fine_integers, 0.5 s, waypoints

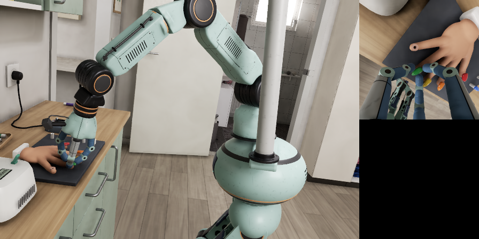R 416 442 40, 24 0 -97, 47 -88 11, 20, tips 0 -18 146, 15 9 145, -16 10 146. Camera -67 1116 431, 26 -92 -28, -94 -30 14
41585,44180,3982,29701,7597,3558,2009,0,-1830,14630,1495,859,14474,-1585,974,14643

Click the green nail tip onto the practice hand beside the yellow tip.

41569,44197,5815,27022,14856,1941,680,0,-1056,14631,1102,662,14626,-856,532,14654
